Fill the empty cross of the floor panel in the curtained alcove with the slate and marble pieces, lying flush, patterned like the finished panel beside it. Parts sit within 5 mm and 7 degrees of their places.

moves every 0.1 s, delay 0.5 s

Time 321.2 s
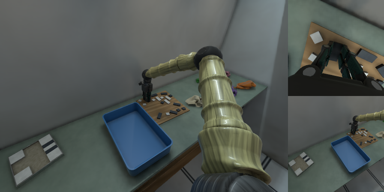C537 R510671467500600500579500561025e576552387

R470463483500498500500e493479496
R461469478e486479497
R457475475499499499500e482482498
R456481473499499500500e479484499
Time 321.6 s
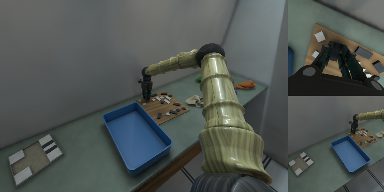C537 R508662466500600500579500562025e578547385

R455485472499498500500e478486499
R455488471500498500500e476487499
R455489470500498500500e475487499
R455492469e474489499
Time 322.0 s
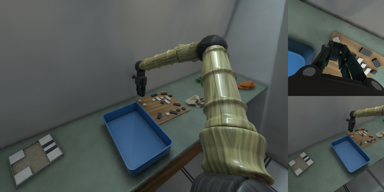C537 R493648457500600500577499563025e573538384

R455494468500499501500e473490499
R456496468500498501500e472490498
R457495467e471491498
R457496466499498500500e470493498
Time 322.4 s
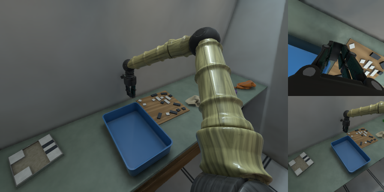C537 R474643445501600500576499565025e562532383

R458498465e469494497
R458499465500499500500e469494496
R459499464500498500500e469494495
R460499463e468494494
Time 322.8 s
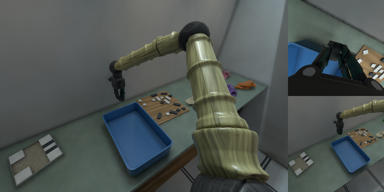C537 R455641431500600500574500567025e550527382

R460499463500499501500e468494493
R461499462500498501500e468495493
R462499461e467496492
R462500460500499500500e467496491
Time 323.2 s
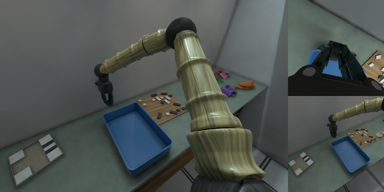C537 R437640416501600500573499569025e536524380

R463500460500498500500e466497490
R463501459e466497488
R464502459e466498487
R465503458499498500500e466499487
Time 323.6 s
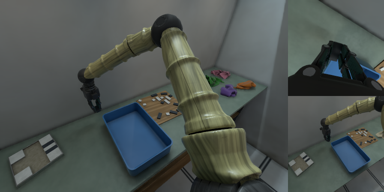C537 R422640402500600500571500570025e525523378

R466503458e467500486
R467504457500498501500e467501485
R468506457e467502484
R468508456500499500500e465503483
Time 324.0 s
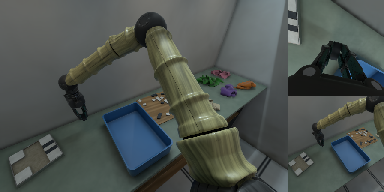C537 R404641382501600500570499572025e506520372

R469511457500498500500e465506483
R470514457e465508482
R472518458e466510482
R475522461500498501500e467513483
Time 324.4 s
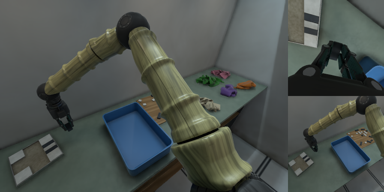C537 R389643363500600500568500574025e491521365

R479526466
R485528476
R491526485499499500500
R496521492
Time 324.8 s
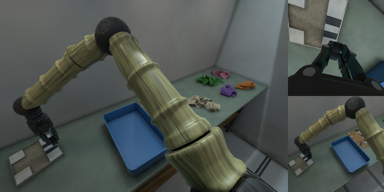C537 R378648347501600500566499575025e479523359

R499515497e495511501
R499508499e498507501
R500505500e499503500
Re499501500
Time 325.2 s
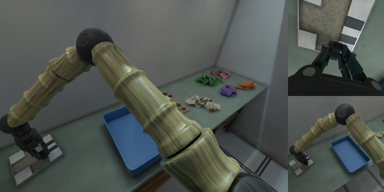C537 R370659334500600500565499576025e466529352

hold
hold
hold
hold
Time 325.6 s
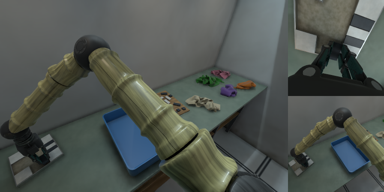C537 R369665333500600500564500576025e462534351

hold
R501500500
hold
hold
R500500500
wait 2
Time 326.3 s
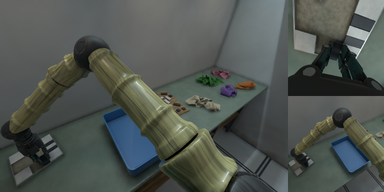C537 R369666333500600500564500576025e463534352

R500501500
R499503500
R499504500
R500504500
R502502500
R502501500
hold
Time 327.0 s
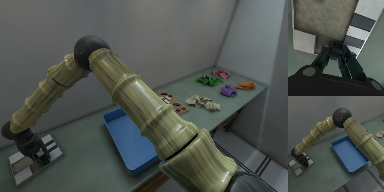C537 R369666333500600500564500576025e462535352

R500500500
hold
R501500500
hold
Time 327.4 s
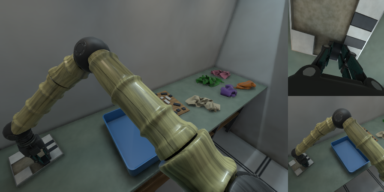C537 R369668333500600500564500576025e462536352

hold
R500500500501500500510
hold
R500499500
R500497500
R500493500
R501489500500499500500
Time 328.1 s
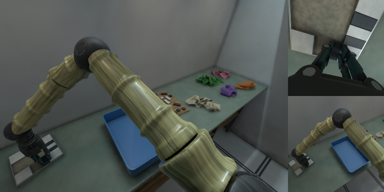C537 R369668333500600500565500576027e462535351

R504482502e511491505
R509474505500499500500
R519469511499498500500
R529467516499498500500
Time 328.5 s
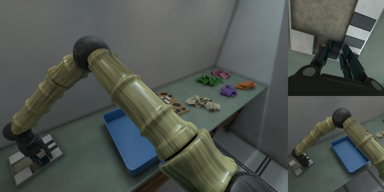C537 R370667333500600500565500576036e462534351

R537471520500498500500e540475516
R542476523500498500500e543479518
R544482525500498499500e544482518
R545486526500498499500e544485517
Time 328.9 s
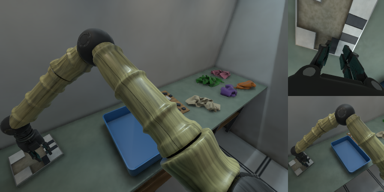C537 R374656336500600500563500578035e469527354

R546490526500498499500e544488516
R546492527500498499500e545490515
R546493527500497499500e546492514
R546494527e546493512
